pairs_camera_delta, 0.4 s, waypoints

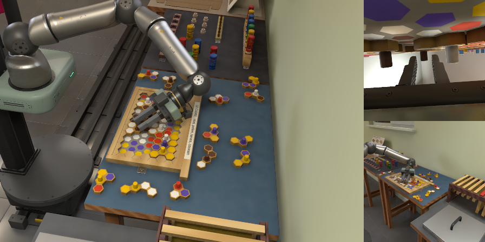R -130 7 1089, -83 56 -7, 47 61 -64, 26. Base. Camera 779, 6 -74 -67

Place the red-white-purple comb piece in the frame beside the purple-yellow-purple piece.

position x=+18 y=+0 z=-40 rotation rx=+8.1 ry=+0.4 rz=-6.2 | base forward=+0 left=+0 turn_left=+0.0
